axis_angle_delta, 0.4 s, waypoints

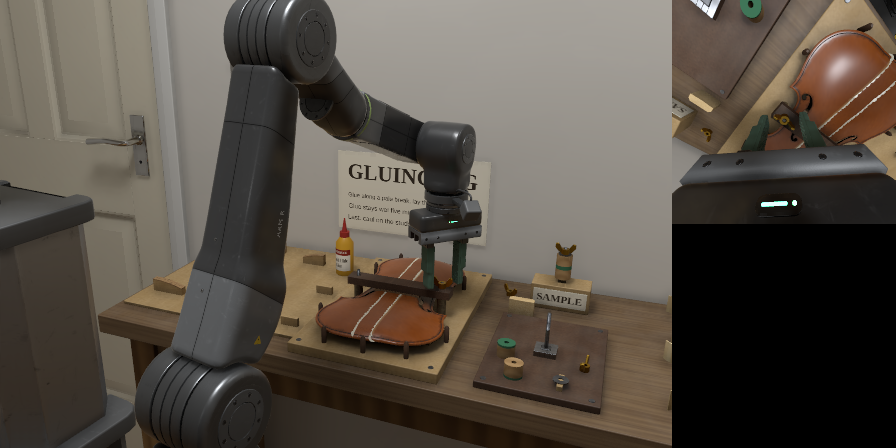R 532 -109 80, 0 0 -100, -77 63 0, 44. Base. Camera -416 -460 507, 82 48 -31, 50 -86 -1

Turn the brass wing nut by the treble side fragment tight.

position: 0.0 0.0 0.0; rotation: 0.00 0.00 1.00 56.3
